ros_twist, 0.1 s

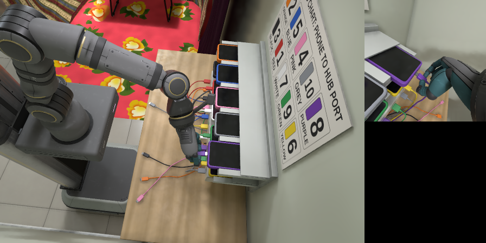R 510 -110 232, 37 -1 -93, 2 -100 2, 4, tips 16 27 90, 16 48 92, 6 37 55. Base. Camera 459 -325 832, -1 46 -89, 99 10 4

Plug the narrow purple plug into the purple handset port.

twist: {linear: {x: 0.035, y: 0.000, z: 0.003}, angular: {x: 0.00, y: 0.00, z: 0.00}}
gripper: {position: 0.000}
thumb: {thumb_x: 0.000, thumb_y: 0.000, thumb_z: 0.000}
index: {index_x: 0.000, index_y: 0.000, index_z: 0.000}
middle: {middle_x: 0.000, middle_y: 0.000, middle_z: 0.000}
cmd_vel: {linear: {x: 0.000, y: 0.000}, angular: {z: 0.00}}
